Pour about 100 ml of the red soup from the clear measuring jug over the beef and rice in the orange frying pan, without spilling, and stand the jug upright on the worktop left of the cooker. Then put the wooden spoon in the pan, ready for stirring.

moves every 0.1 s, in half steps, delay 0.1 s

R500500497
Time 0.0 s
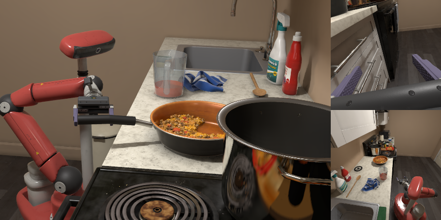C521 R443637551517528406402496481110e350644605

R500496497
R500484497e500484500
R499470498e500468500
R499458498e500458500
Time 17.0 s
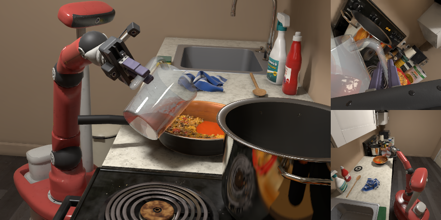C521 R494562446563511423459421455009e421594561

R484504487519502482500
R489500493514502486500
R493498495510500490500
R496498498
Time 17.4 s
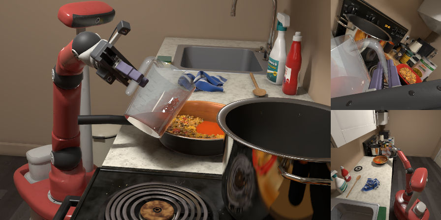C521 R491563443564513425450432446009e421595558

hold
hold
hold
hold
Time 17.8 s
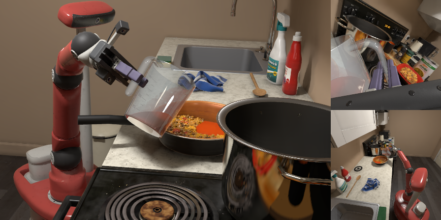C521 R491563443565513425450433445009e421595558

hold
R496498501502500499500
hold
hold
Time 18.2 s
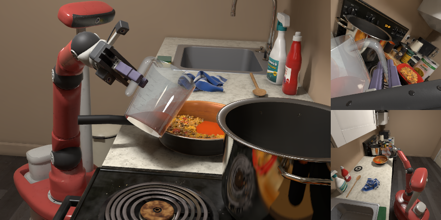C521 R491563443565514425450434445009e421595558

hold
hold
hold
hold
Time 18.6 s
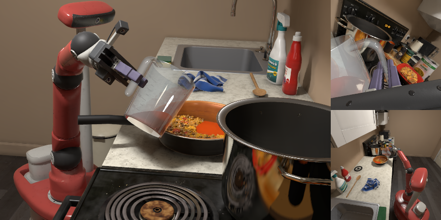C521 R491563443565514425450434445009e421595558

hold
hold
hold
hold
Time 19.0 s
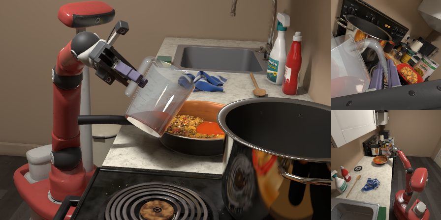C521 R491563443565514425450434445009e421595558

R498490510502498496500
R498480523505496493500
R496464539511494491500
R496454555514490489500
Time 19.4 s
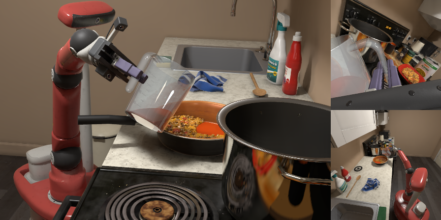C521 R491561446567514427449436442009e421595559

R498448574517486486500
R501448590520484486500
R504456600520482486500
R506470606518480488500
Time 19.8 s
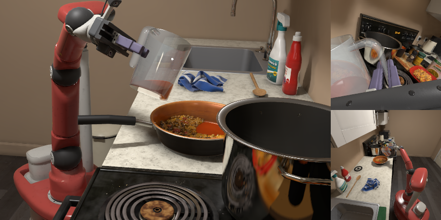C521 R491550463575517436451450429009e419594562

R510486608518480490500
R513498608518482493500
R516508608516482495500
R514514610515480496500
